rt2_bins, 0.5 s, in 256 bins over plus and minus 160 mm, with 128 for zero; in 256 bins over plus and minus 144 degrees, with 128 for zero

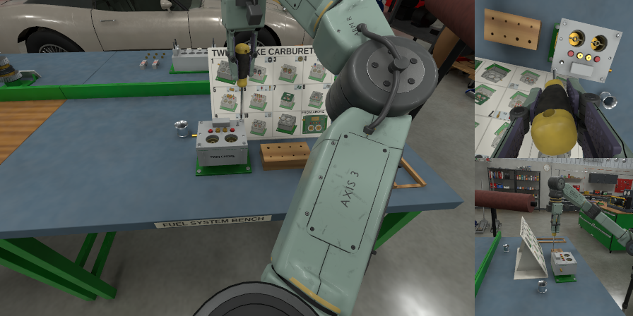R 753 121 1128, 0 0 -100, -48 88 0, 30. Base. Head 13 45. Camera 236 18 1334, 69 15 -70, 22 -98 0

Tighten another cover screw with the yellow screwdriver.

0 127 130 128 128 128 183 208 128 128 128 128 128
